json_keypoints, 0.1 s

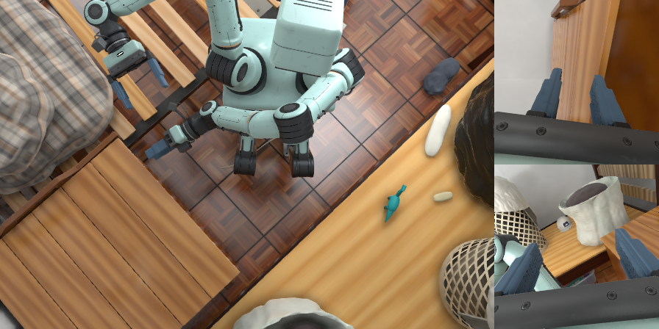R 108 -360 963, 84 52 -12, 49 -84 -24, 94. L 203 -387 655, 52 -81 -28, -15 24 -96, 38. Camera 463 -113 2103, -16 1 -99, -4 100 1
{"right": {"points": [6.8, -422.5, 977.8, 80.1, -311.7, 976.9, 135.7, -407.4, 949.4]}, "left": {"points": [140.5, -290.5, 689.3, 198.2, -380.5, 627.5, 206.9, -394.5, 683.4]}}

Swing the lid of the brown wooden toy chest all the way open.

{"right": {"points": [7.1, -422.8, 977.3, 80.4, -312.0, 976.7, 136.1, -407.6, 949.2]}, "left": {"points": [149.8, -298.6, 622.7, 213.1, -396.7, 582.5, 216.0, -401.3, 640.5]}}
